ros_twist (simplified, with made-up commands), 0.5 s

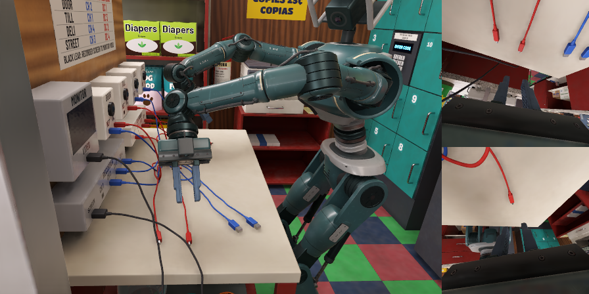R 480 -61 111, -52 -25 -82, 44 -90 0, 26. L 533 481 111, -10 65 -75, -99 -15 0, 26. Base. Camera 517 1041 456, -8 -92 -38, -100 7 4

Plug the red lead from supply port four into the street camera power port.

right_twist: {linear: {x: -0.002, y: 0.001, z: -0.092}, angular: {x: 0.00, y: 0.00, z: 0.00}}
right_gripper: {position: 0.026}
left_twist: {linear: {x: 0.000, y: 0.000, z: -0.092}, angular: {x: 0.00, y: 0.00, z: 0.00}}
left_gripper: {position: 0.026}
cmd_vel: {linear: {x: 0.000, y: 0.000}, angular: {z: 0.000}}
